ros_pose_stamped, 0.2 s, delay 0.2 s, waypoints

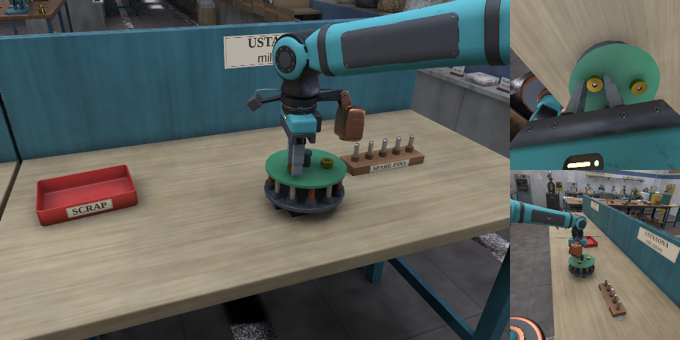R 599 -75 913, 0 0 -100, 71 -70 0, 33. Base. Camera 225 545 1294, 53 -70 -48, -79 -61 0
pose: {position: {x: 0.5986, y: -0.0755, z: 0.9131}, orientation: {x: 0.923, y: 0.385, z: 0.002, w: 0.000}}
gripper: {position: 0.0326}
base: {forward: 0.0000, left: 0.0000, turn_left: 0.000}

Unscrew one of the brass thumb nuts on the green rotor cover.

pose: {position: {x: 0.5985, y: -0.0756, z: 0.9133}, orientation: {x: 0.971, y: 0.240, z: 0.002, w: 0.001}}
gripper: {position: 0.0000}
base: {forward: -0.0001, left: -0.0001, turn_left: 0.000}
